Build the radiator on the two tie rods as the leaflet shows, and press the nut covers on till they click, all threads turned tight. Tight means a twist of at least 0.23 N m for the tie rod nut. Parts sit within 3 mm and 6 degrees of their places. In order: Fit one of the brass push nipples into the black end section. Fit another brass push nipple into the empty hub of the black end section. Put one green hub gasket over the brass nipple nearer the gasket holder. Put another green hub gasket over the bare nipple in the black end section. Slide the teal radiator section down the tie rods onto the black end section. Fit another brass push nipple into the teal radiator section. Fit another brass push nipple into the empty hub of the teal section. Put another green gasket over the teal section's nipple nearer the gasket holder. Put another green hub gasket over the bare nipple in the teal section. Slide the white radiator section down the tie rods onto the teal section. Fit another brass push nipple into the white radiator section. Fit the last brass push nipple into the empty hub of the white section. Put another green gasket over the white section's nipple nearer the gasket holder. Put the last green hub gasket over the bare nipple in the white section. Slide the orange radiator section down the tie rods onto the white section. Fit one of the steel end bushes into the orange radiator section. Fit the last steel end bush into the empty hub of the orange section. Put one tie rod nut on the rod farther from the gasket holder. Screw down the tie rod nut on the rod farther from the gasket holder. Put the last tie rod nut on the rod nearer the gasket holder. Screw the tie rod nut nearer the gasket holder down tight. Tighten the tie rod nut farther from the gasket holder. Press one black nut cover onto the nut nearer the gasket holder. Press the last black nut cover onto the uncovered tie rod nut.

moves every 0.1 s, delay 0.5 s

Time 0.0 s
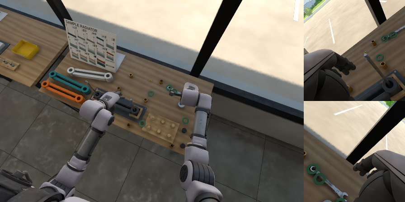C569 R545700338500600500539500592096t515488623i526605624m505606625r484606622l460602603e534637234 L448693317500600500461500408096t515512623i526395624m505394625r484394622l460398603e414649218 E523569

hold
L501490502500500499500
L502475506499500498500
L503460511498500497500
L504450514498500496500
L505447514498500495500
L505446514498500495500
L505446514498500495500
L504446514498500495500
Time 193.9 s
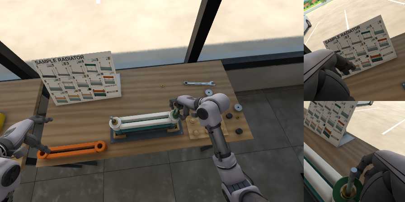C564 R526671316467591475450506587021t516521608i523572610m505543574r489540566l473538560e574651233 L401634280519598506530500405096t515512623i526395624m505394625r484394622l460398603e400635187 E483564

R501502498
R501501498
R501501499
R501502499
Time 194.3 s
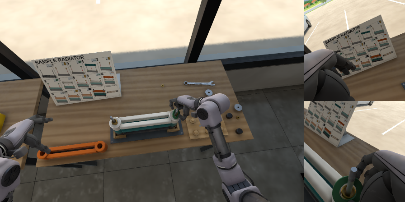C564 R527671316467591475450506587025t515519608i523573610m505543574r489540566l473538560e574651233 L401634280519598506530500405096t515512623i526395624m505394625r484394622l460398603e400635187 E483564

hold
hold
hold
R499499499500507500500
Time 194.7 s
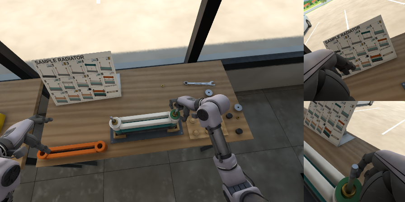C564 R527672315467591475450506587031t516515608i524578610m505543574r489540566l473538560e575651232 L401634280519598506530500405096t515512623i526395624m505394625r484394622l460398603e400635187 E483564

R498499498500515500500
R496499497500519500500
R496499497500520500500
R497498498500520500500
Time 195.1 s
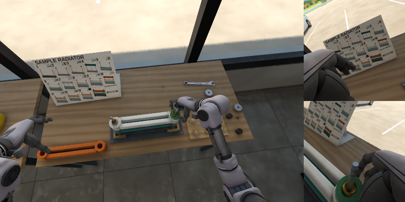C564 R527672315467591475450506587031t516515608i524578610m505543574r489540566l473538560e575651231 L401634280519598506530500405096t515512623i526395624m505394625r484394622l460398603e400635187 E483564

R498499497500518499500
R498503498500511499500
R499506499
R500507499500501500500
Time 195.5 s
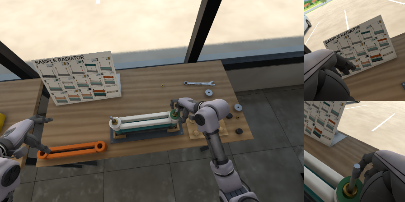C564 R526672315464591481465506594031t516515608i524578610m505543574r489540566l473538560e569652226 L401634280519598506530500405096t515512623i526395624m505394625r484394622l460398603e400635187 E483564

R501506499
R500504500
R500502502
R499501503
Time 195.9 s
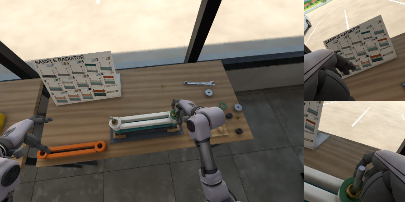C564 R525672314460591490489506599031t516515608i524578610m505543574r489540566l473538560e557653218 L401634280519598506530500405096t515512623i526395624m505394625r484394622l460398603e400635187 E483564

R499500503
R499500502
R499500502
Rt500501500
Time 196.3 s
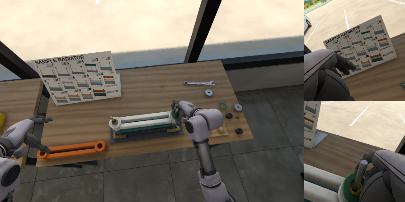C564 R525674314460591490490506599031t516515608i524578610m505543574r489540566l473538560e557653218 L401634280519598506530500405096t515512623i526395624m505394625r484394622l460398603e400635187 E483564

R500499501
R500498500
R500497500
R500496500
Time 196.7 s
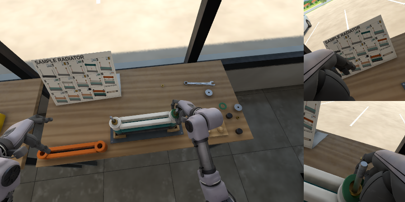C564 R525674315460591490490506599031t515515608i524578610m505543574r489540566l473538560e557653218 L401634280519598506530500405096t515512623i526395624m505394625r484394622l460398603e400635187 E483564

R500496500
R500496500
R500496500
hold
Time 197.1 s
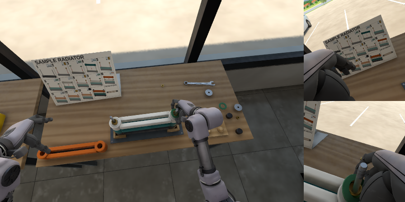C564 R525674315460591490490506599030t515515608i524578610m505543574r489540566l473538560e557653219 L401634280519598506530500405096t515512623i526395624m505394625r484394622l460398603e400635187 E483564

hold
hold
R500502499
R500503499
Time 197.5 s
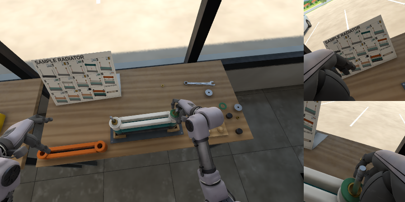C564 R525673315460591490490506599030t515516608i524578610m505543574r489540566l473538560e557653219 L401634280519598506530500405096t515512623i526395624m505394625r484394622l460398603e400635187 E483564

R500503499
R500503499
R500503498
hold
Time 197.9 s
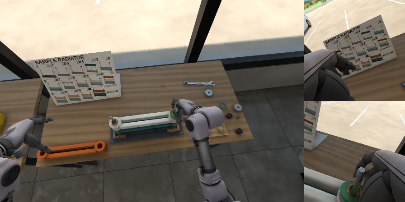C564 R525672315460591490490506599030t515516608i524578610m505543574r489540566l473538560e557653219 L401634280519598506530500405096t515512623i526395624m505394625r484394622l460398603e400635187 E483564

R500501498
R501500498
R501500498
hold
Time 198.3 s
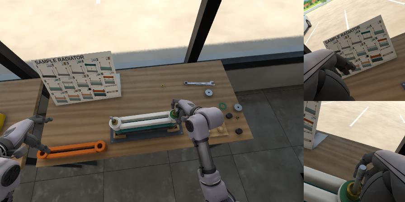C564 R525673315460591490490506599030t515516608i524578610m505543574r489540566l473538560e557653219 L401634280519598506530500405096t515512623i526395624m505394625r484394622l460398603e400635187 E483564

hold
R499500501
R500500503
R500501503
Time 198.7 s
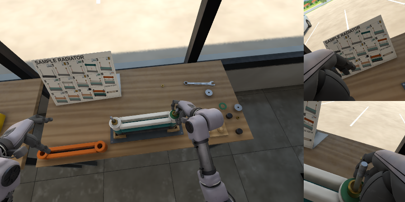C564 R525674314460591490490506599030t515516608i524578610m505543574r489540566l473538560e557653217 L401634280519598506530500405096t515512623i526395624m505394625r484394622l460398603e400635187 E483564

R500502502
R500502500
hold
hold
Rt500501500i500498500
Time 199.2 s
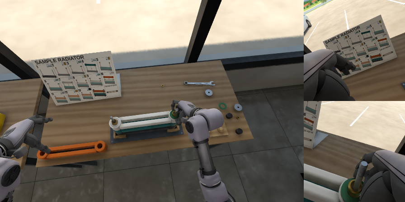C564 R525674314460591490490506599030t515516608i524578610m505543574r489540566l473538560e557653218 L401634280519598506530500405096t515512623i526395624m505394625r484394622l460398603e400635187 E483564

Rt500505500i499495500
hold
Rt500505500i500495500
Rt500502499i500498499l500500499
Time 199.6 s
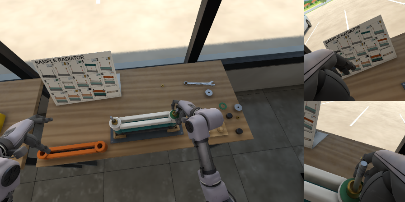C564 R525674315460591490490506599030t515516608i524578610m505543574r489540566l473538560e557653218 L401634280519598506530500405096t515512623i526395624m505394625r484394622l460398603e400635187 E483564

Rt501505499i500496498m500500498r500500498l500500498
Rt501508498i500493497m500500497r500500497l500500497
Rm500500497r500500497
Rm500500497r500500497l500500498
R500501499m500500497r500500497l500500498
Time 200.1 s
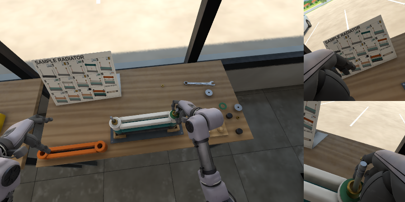C564 R525674315460591490490506599026t515518609i523574610m505543574r489540566l473538560e557653218 L401634280519598506530500405096t515512623i526395624m505394625r484394622l460398603e400635187 E483564

R500500498m500500497r500500497l500500498
R500500497
Rm500500497r500501497l500501498
R501500498
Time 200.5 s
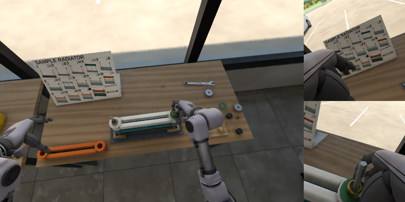C564 R525674315460591490490506599026t515518609i523575609m505543571r489540563l473538557e557653218 L401634280519598506530500405096t515512623i526395624m505394625r484394622l460398603e400635187 E483564

Rm500500497r500501498l500501498
hold
R500501499m500501498r500501498l500501498
hold
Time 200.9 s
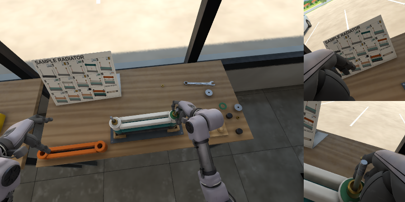C564 R525674314460591490490506599025t515519608i523575609m505543567r489540559l473538554e557653217 L401634280519598506530500405096t515512623i526395624m505394625r484394622l460398603e400635187 E483564

hold
hold
R500500498
hold
R500500498
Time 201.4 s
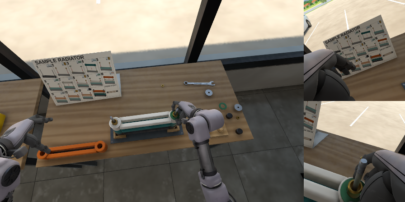C564 R526674313460591490490506599026t515519608i523575609m505544564r488542556l472539552e557653217 L401634280519598506530500405096t515512623i526395624m505394625r484394622l460398603e400635187 E483564

hold
R501501499
hold
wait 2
R500500500
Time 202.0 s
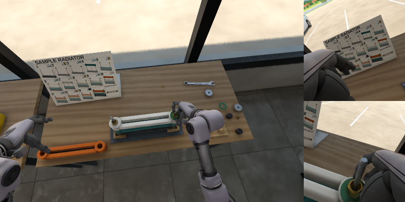C564 R526674313460591490490506599026t515519608i523575609m505544564r488542556l472540551e557653216 L401634280519598506530500405096t515512623i526395624m505394625r484394622l460398603e400635187 E483564

R500501501
R500501502
hold
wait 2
R499500500t500504499i500496499
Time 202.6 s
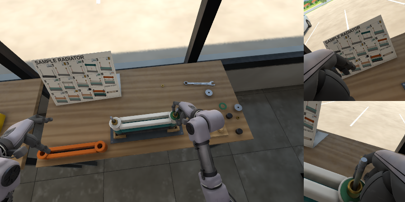C564 R526674313460591490489506599026t515519608i523575609m505544564r488542556l472540551e557653216 L401634280519598506530500405096t515512623i526395624m505394625r484394622l460398603e400635187 E483564

R499500501t500501500i500499500
R499499501t500499500i500501500
hold
R500498500t500498500i500502500
R500495500t500497500i500502501m500499504r500499504l500499503
R504487501i500502500m500500506r500499505l500498505
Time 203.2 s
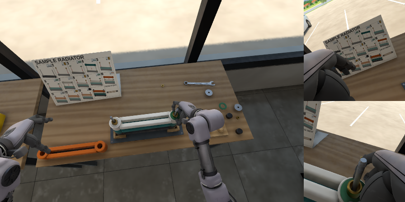C564 R526674313460591490490506599026t515518608i523575609m505544564r488542556l472540551e557653217 L401634280519598506530500405096t515512623i526395624m505394625r484394622l460398603e400635187 E483564

R510479503i500501500m500500506r500499505l501498505
R525477507m500500506r500499506l500499505
R539482510500501499500r500499505
R547497512500503498500m500500503
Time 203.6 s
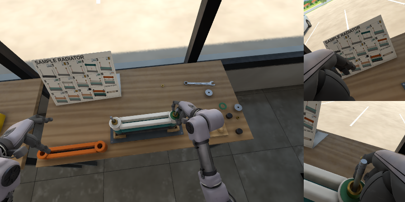C564 R525674313460591490490506599028t515517608i524576609m505544564r488542556l472540551e557653217 L401634280519598506530500405096t515512623i526395624m505394625r484394622l460398603e400635187 E483564

R547512513500505498500l500500501
R544523513500507498500r500500501
R544526514501507498500
R545527514501507498500
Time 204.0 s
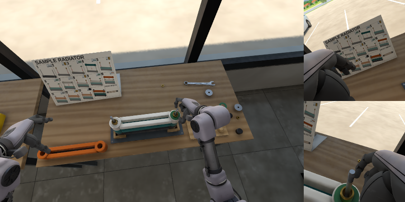C564 R532666315460591490490506599030t515515608i524577609m505544572r489540563l473537558e574652223 L401634280519598506530500405096t515512623i526395624m505394625r484394622l460398603e400635187 E483564

R545527514501507497500
R543526514500507497500
R543527514500507497500
R544526513501506497500
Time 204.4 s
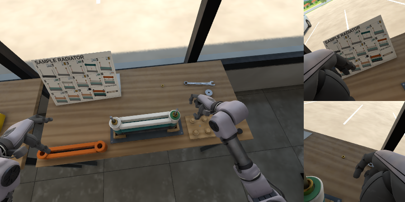C564 R549670320463592493496506600030t515515608i524577609m505544574r489540566l473537559e595645225 L401634280519598506530500405096t515512623i526395624m505394625r484394622l460398603e400635187 E483564

R544527513501506497500
R543527513500507497500
R543526514500507497500
R544527514500507497500
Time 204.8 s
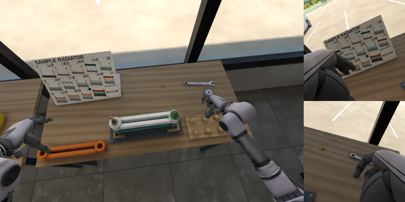C564 R568681326465594496506506600030t515515608i524577609m505544574r489540566l473537559e610637225 L401634280519598506530500405096t515512623i526395624m505394625r484394622l460398603e400635187 E483564

R543526514501507496500
R537523512501506497500
R529519509500504497500
R517510505500502498500
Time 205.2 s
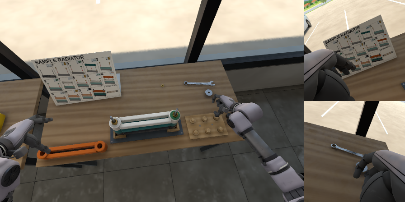C564 R586692332468595500515505599030t515515608i524577609m505544574r489540566l473537559e614633228 L401634280519598506530500405096t515512623i526395624m505394625r484394622l460398603e400635187 E483564

R505503502
hold
hold
R505510509
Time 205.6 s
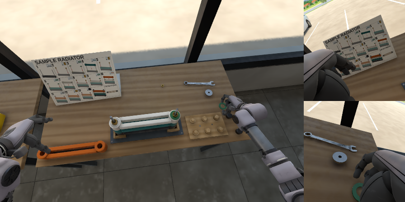C564 R604703338472596503524504597030t515515608i524577609m505544574r489540566l473537559e613633234 L401634280519598506530500405096t515512623i526395624m505394625r484394622l460398603e400635187 E483564

R511520518
R510524518
R506523511
R503521503
